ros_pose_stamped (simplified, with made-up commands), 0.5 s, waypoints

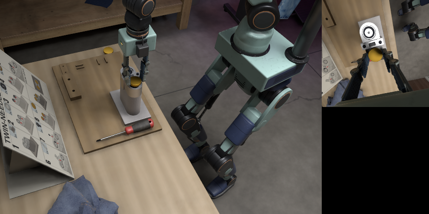R 507 -35 995, 0 1 -100, -99 15 0, 39. Camera 959 657 1851, -41 -49 -77, -83 55 9
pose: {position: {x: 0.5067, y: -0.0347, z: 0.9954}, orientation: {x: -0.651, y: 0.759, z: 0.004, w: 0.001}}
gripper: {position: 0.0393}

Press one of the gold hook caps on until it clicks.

pose: {position: {x: 0.5081, y: -0.0346, z: 0.9919}, orientation: {x: -0.651, y: 0.759, z: 0.004, w: 0.001}}
gripper: {position: 0.0375}
